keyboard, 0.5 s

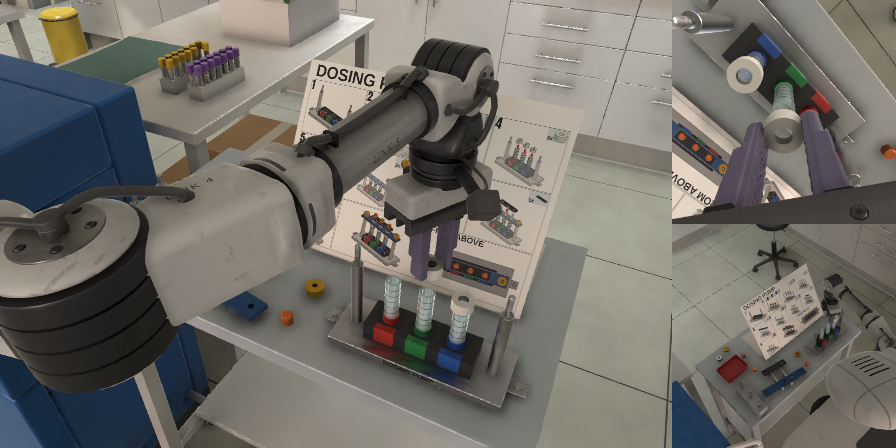R 108 420 473, 1 100 -4, -85 -1 -52, 26. Base. Camera 579, -1 61 79, 100 1 0

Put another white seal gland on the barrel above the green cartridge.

> a5 f27 w7 k16 l10 x7
